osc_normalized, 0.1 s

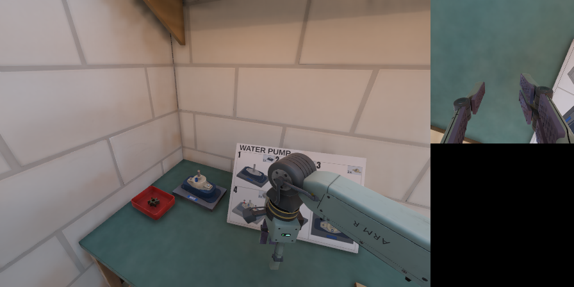R 507 -160 102, 0 2 -100, 100 -7 -1, 51. Base. Camera 247 -4 544, 90 -3 -44, -4 -100 0

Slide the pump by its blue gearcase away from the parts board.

[0.126, 0.112, 0.027, 0.017, -0.004, -0.051, -0.45, 0.000, 0.000, 0.000]
